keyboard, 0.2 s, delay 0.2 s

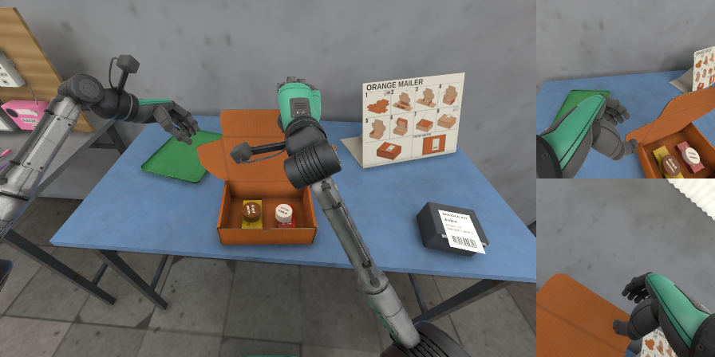R 35 247 453, -5 61 79, -3 -80 61, 47, tips 15 16 124, 21 78 125, 4 78 125, -13 78 122, -27 81 109. L -197 327 482, 63 77 -9, -4 -8 -100, 39, tips 15 -20 124, 21 -74 125, 4 -74 125, -12 -75 122, -27 -77 109. Base. Head 0 43. Camera 585, 0 71 70, 100 0 0

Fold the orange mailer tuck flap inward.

R> a1 f14 w17 i1
